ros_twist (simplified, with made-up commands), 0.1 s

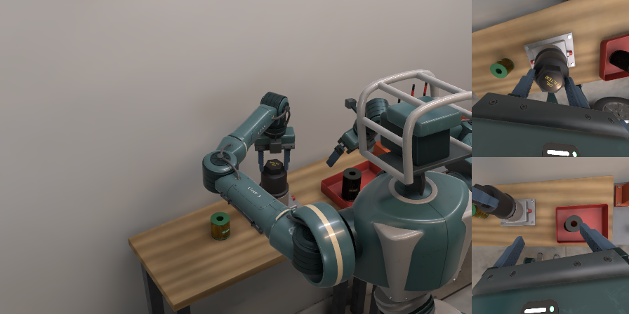R 451 -107 220, 44 14 -89, 30 -95 0, 110. L 532 79 182, 0 1 -100, -35 -94 -1, 60. Base. Camera -859 783 1404, 73 -31 -61, -41 -91 -3

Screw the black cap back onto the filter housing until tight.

right_twist: {linear: {x: 0.000, y: 0.000, z: 0.000}, angular: {x: 0.00, y: 0.00, z: 0.00}}
right_gripper: {position: 0.110}
left_twist: {linear: {x: 0.000, y: 0.000, z: 0.000}, angular: {x: 0.01, y: 0.01, z: 2.13}}
left_gripper: {position: 0.060}
cmd_vel: {linear: {x: 0.000, y: 0.000}, angular: {z: 0.00}}
